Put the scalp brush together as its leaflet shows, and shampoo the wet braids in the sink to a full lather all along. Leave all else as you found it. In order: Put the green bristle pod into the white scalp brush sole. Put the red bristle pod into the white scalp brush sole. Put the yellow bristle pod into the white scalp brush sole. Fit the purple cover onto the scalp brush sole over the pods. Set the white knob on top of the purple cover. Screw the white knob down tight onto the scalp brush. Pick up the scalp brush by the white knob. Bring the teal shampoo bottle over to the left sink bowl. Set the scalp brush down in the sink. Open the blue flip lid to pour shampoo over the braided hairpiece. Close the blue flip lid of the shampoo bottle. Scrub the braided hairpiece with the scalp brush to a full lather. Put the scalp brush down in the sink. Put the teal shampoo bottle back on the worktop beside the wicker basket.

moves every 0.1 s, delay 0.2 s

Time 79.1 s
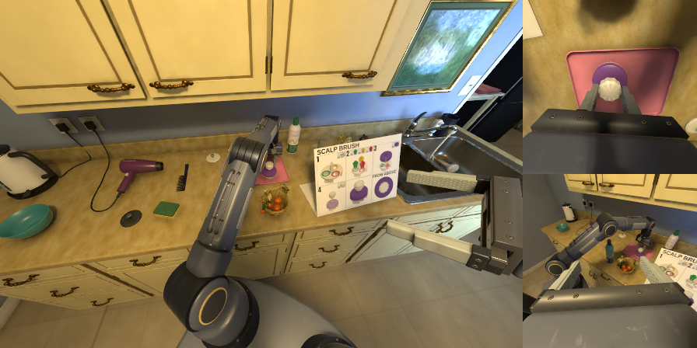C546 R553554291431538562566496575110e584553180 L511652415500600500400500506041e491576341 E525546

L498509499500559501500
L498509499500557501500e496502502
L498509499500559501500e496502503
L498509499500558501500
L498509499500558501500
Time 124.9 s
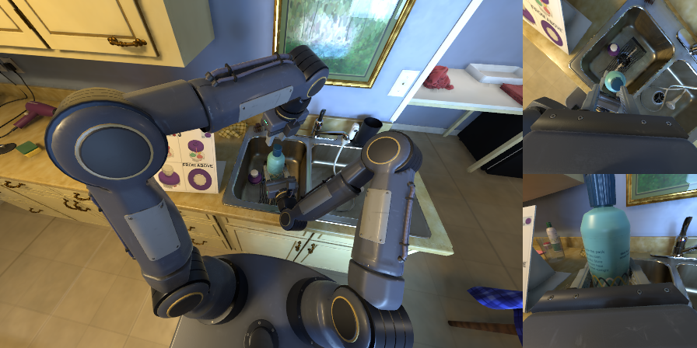C553 R512633362477500597597500523060e571571315 L511593352484595527586500550037e458533288 E510553

hold
hold
hold
hold
hold
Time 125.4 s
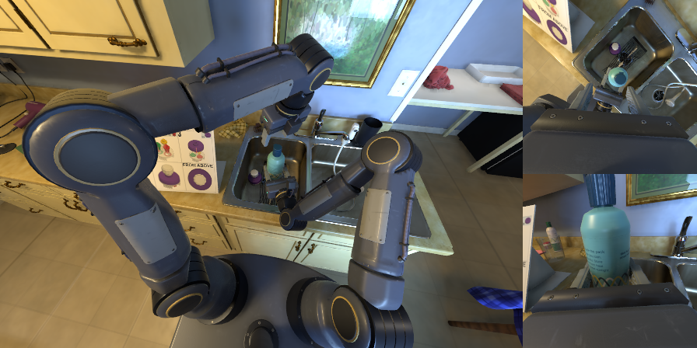C553 R512634362477500597597500523060e571571315 L510588348484595526586500550062e456533286 E510553

hold
R499499499
hold
R499499499
hold
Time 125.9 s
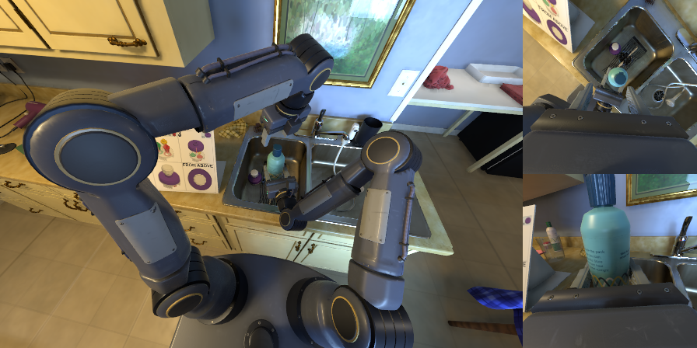C553 R512634362477500597597500523060e571571315 L510588348484595526586500551062e456533286 E510553

hold
hold
hold
hold
hold
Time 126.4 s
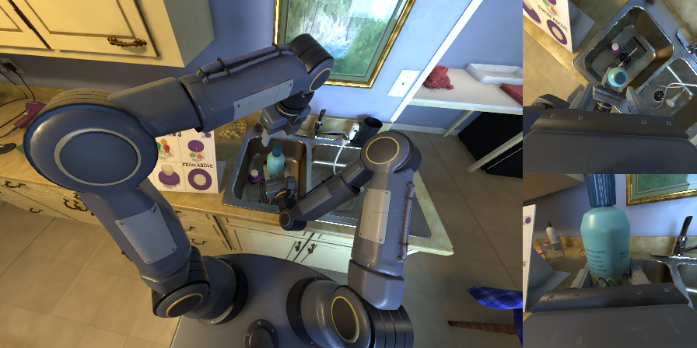C553 R512634362477500597597500523060e571571315 L510588348484595526586500550062e456533286 E510553

hold
hold
hold
hold
hold
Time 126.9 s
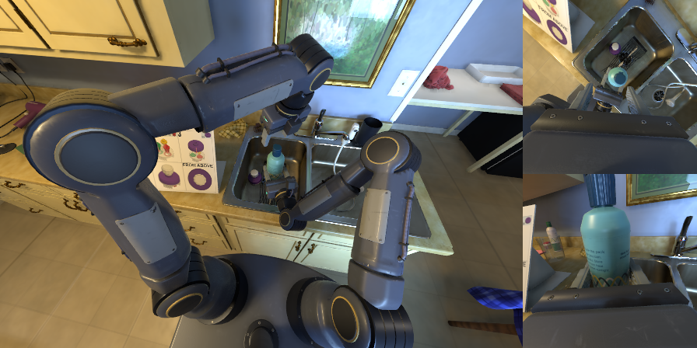C553 R512634362477500597597500523060e571571315 L510588348484595526586500550062e456533286 E510553

hold
hold
hold
hold
hold
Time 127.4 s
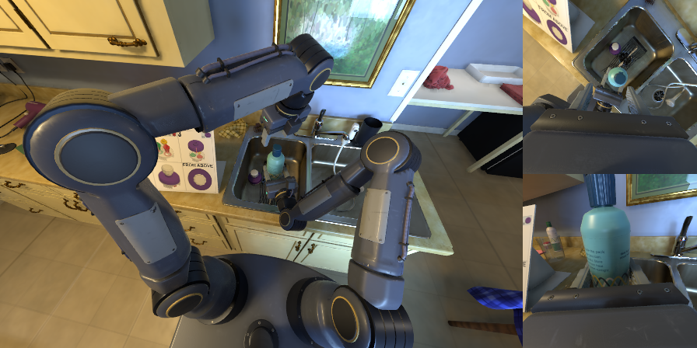C553 R512634362477500597597500523060e571571315 L510588348484595526586500550062e456533286 E510553

hold
hold
hold
hold
hold
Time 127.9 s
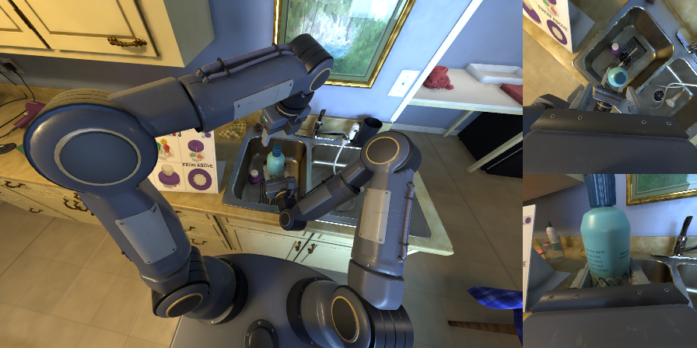C553 R512634362477500597597500523060e571571315 L510588348484595526586500550062e456533286 E510553

hold
hold
hold
hold
hold
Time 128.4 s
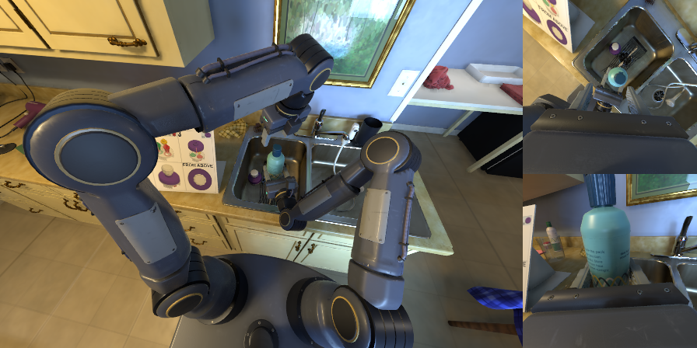C553 R512634362477500597597500523060e571571315 L510588348484595526586500550062e456533286 E510553

hold
hold
hold
hold
hold
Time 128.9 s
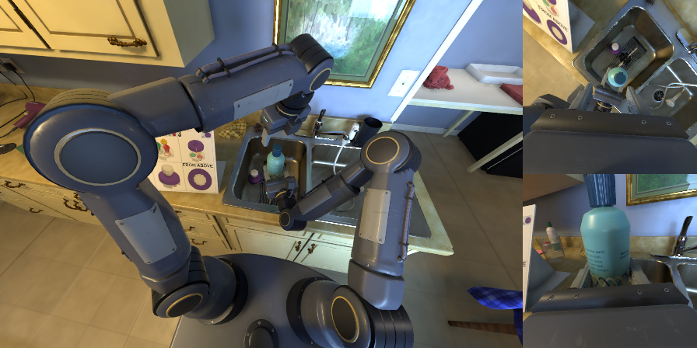C553 R512634362477500597597500523060e571571315 L510588348484595526586500551062e456533286 E510553

hold
hold
hold
hold
hold
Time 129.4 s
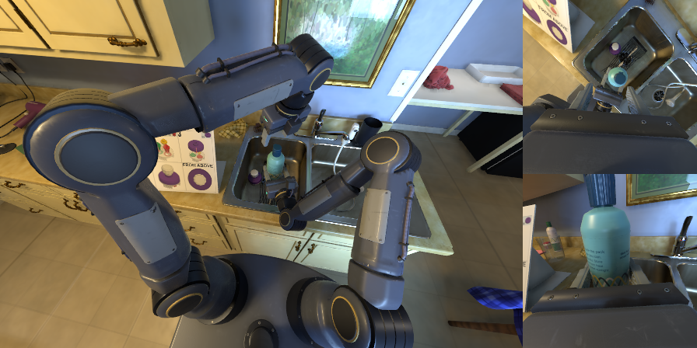C553 R512634362477500597597500523060e571571315 L510588348484595526586500551062e456533286 E510553

hold
hold
hold
hold
hold
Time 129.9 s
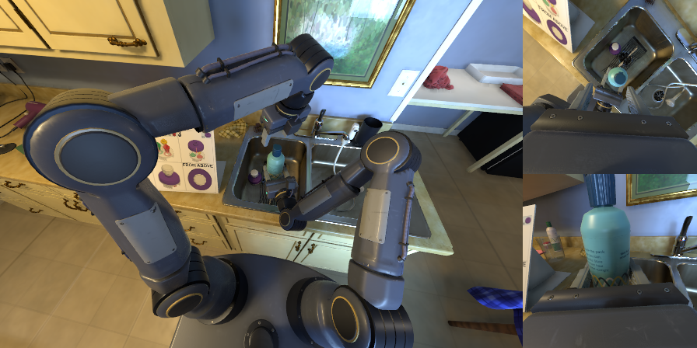C553 R512634362477500597597500523060e571571315 L510588348484595526586500550062e456533286 E510553

hold
hold
hold
hold
hold
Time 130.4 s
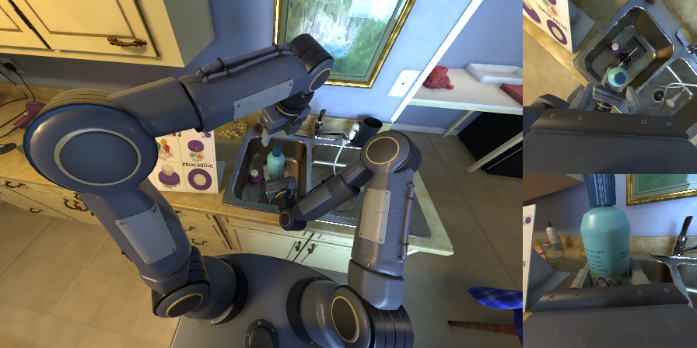C553 R512634362477500597597500523060e571571315 L510588348484595526586500551062e456533286 E510553

hold
hold
hold
hold
hold
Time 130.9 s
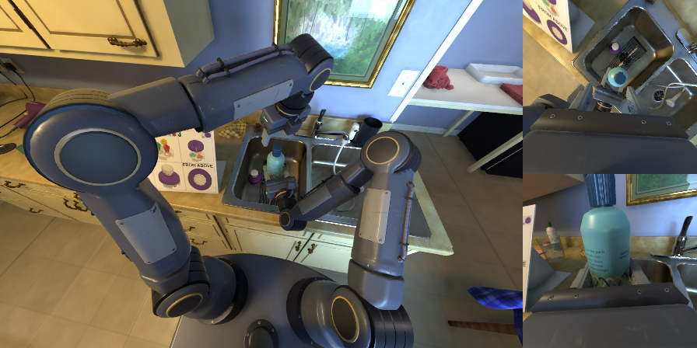C553 R512634362477500597597500523060e571571315 L510588348484595526586500551062e456533286 E510553

hold
hold
hold
hold
hold
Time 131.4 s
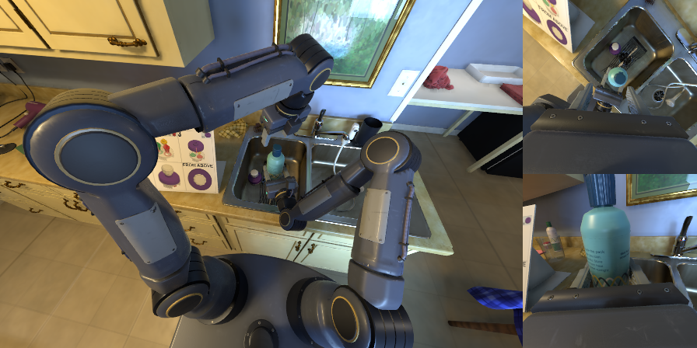C553 R512634362477500597597500523060e571571315 L510588348484595526586500550062e456533286 E510553

hold
hold
hold
hold
hold
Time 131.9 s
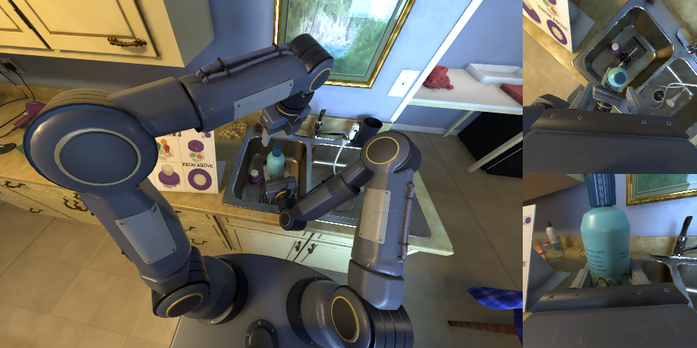C553 R512634362477500597597500523060e571571315 L510588348484595526586500550062e456533286 E510553

hold
hold
R514498496
R530498493e521491488 L499501500
R546497490e532487481 L497515506
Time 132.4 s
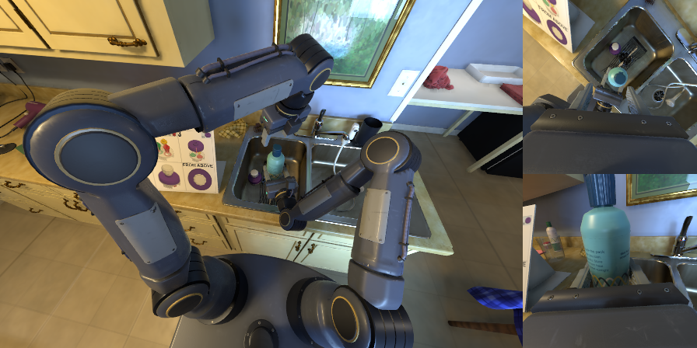C553 R512634362477500597597500523060e571571315 L510588348484595526586500551062e457533286 E510553

R553496489e537486475 L494532514501499500500
R557494489e540483468 L491544520
R553489491e534479462 L490546521500498500500
R543476494500502500500e522468454 L489548522
R530463499500503500500e507460448 L489548522
